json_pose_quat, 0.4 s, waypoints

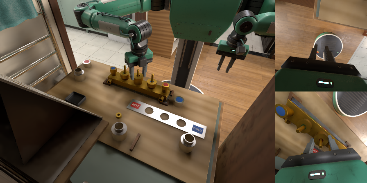R 508 -231 89, 1 -1 -100, -65 76 -2, 49. L 380 140 118, 0 0 -100, -16 -99 0, 26. Camera 1076 -76 560, -69 -19 -70, -27 96 1
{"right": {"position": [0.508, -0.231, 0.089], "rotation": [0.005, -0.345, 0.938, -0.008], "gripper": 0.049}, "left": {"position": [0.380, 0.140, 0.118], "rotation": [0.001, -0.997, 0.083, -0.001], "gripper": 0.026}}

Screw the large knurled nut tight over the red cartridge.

{"right": {"position": [0.508, -0.231, 0.086], "rotation": [0.006, -0.345, 0.938, -0.008], "gripper": 0.043}, "left": {"rotation": [0.000, -0.996, 0.087, -0.002]}}
